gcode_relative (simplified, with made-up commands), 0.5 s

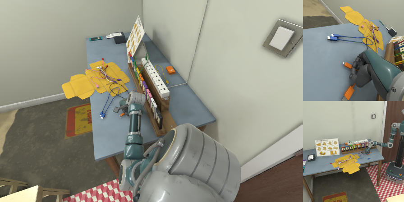R 457 -480 795, 3 5 -100, 90 -44 1, 0, tips 18 38 106, 19 52 108, 7 44 71, -10 40 63, -22 39 57. Base. Head -64 47. Camera 87 -76 1472, 29 -61 -73, -90 -43 0

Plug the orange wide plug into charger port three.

G91 G1 X-2.8 Y1.9 Z17.1 A0.0 B0.0 C0.0 S0.5
M100 (middle) 0.0 0.0 -0.1
M100 (ring) 0.1 0.8 -0.5
M100 (little) 0.5 0.3 -0.2
